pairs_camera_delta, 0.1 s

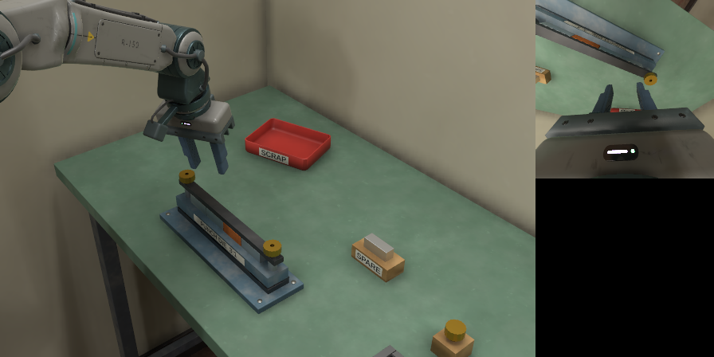R -99 -26 1085, 15 70 70, -91 -18 38, 42. Camera 730, -2 -82 -57

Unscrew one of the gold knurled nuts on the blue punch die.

position x=-9 y=-1 z=+7 rotation rx=+1.5 ry=+19.2 rz=+20.6
